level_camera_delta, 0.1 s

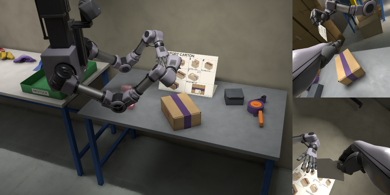R 110 828 1672, 24 53 81, 15 -85 51, 0, tips 15 42 123, 21 53 125, 5 52 125, -12 43 56, -28 40 51. L 39 973 1907, 4 98 -17, -23 18 96, 30, tips 56 -104 75, 30 -143 97, 5 -153 102, -20 -145 97, -44 -122 85. Base. Camera 2043, -4 54 84, 100 7 0

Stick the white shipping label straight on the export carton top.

R500500500t500508497i500495498m500496498r500500500l500500500 L500500500500500500499t500500500i500500500r500500500l500500500 B500500500
